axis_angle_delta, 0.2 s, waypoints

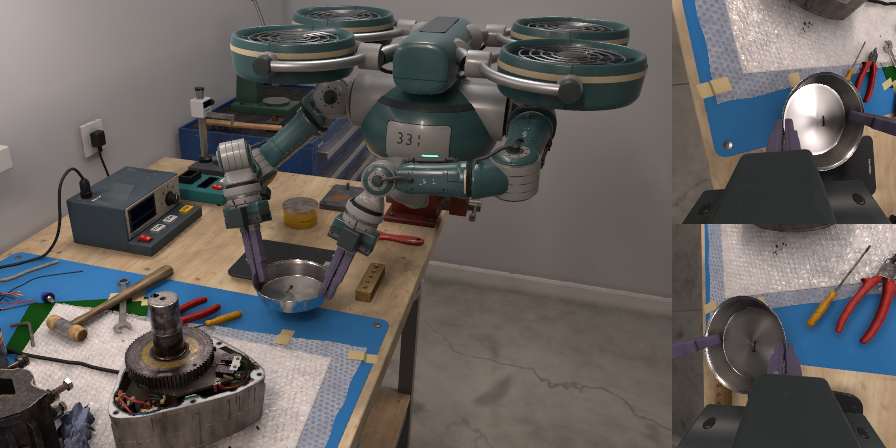R 349 -243 69, 29 31 -91, -7 -94 -34, 2. L 359 -105 69, 24 -34 -91, -6 -94 33, 2. Camera 1291 207 678, -86 -27 -44, -31 95 1

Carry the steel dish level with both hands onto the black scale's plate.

right position: -4.1 -2.3 0.1; rotation: -0.02 0.00 -1.00 1.5; gripper: 0.0
left position: -3.7 -2.2 0.1; rotation: -0.43 0.03 -0.90 1.7; gripper: 0.0
